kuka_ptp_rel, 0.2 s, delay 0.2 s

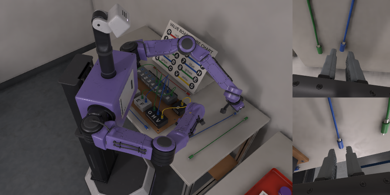R joints 91 10 71 89 68 111 -4, 394 -21 868, -27 -28 -92, 71 -71 0, 23. L joints 102 22 46 64 75 68 -111, 678 259 869, 29 27 -92, -69 73 0, 23. Torso joints 754. Base. Camera 444 -753 2045, -19 63 -76, 96 26 -2

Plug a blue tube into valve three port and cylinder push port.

R: PTP_REL {A1 -0.59, A2 -0.24, A3 -0.28, A4 -0.46, A5 -0.19, A6 -0.52, A7 0.15}
L: PTP_REL {A1 -0.69, A2 -0.12, A3 -0.04, A4 -0.33, A5 -0.15, A6 -0.54, A7 0.39}
